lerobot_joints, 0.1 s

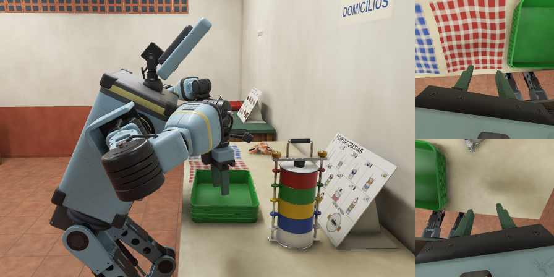R joints 143 84 -97 142 104 -96 42, 316 -331 220, 8 3 -100, 29 -96 0, 50. L joints 124 84 -77 141 103 -98 40, 321 335 224, 9 -2 -100, -30 -95 0, 50. Torso joints 410. Base. Camera 216 -1177 580, 7 96 -25, 100 -8 0
{"right_j1.pos": 142.7, "right_j2.pos": 84.2, "right_j3.pos": -96.9, "right_j4.pos": 142.2, "right_j5.pos": 103.9, "right_j6.pos": -96.1, "right_j7.pos": 41.8, "right_grip.pos": 46, "left_j1.pos": 123.8, "left_j2.pos": 84.5, "left_j3.pos": -76.7, "left_j4.pos": 141.0, "left_j5.pos": 103.2, "left_j6.pos": -98.4, "left_j7.pos": 40.1, "left_grip.pos": 45, "t1.pos": 410.5, "forward.pos": 0.0, "left.pos": 0.0, "turn_left.pos": 0.0}

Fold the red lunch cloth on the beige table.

{"right_j1.pos": 142.7, "right_j2.pos": 84.3, "right_j3.pos": -96.9, "right_j4.pos": 142.2, "right_j5.pos": 103.9, "right_j6.pos": -96.1, "right_j7.pos": 41.6, "right_grip.pos": 46, "left_j1.pos": 123.8, "left_j2.pos": 84.4, "left_j3.pos": -76.7, "left_j4.pos": 141.0, "left_j5.pos": 103.2, "left_j6.pos": -98.4, "left_j7.pos": 40.2, "left_grip.pos": 45, "t1.pos": 410.5, "forward.pos": -4.4, "left.pos": 33.2, "turn_left.pos": 0.1}
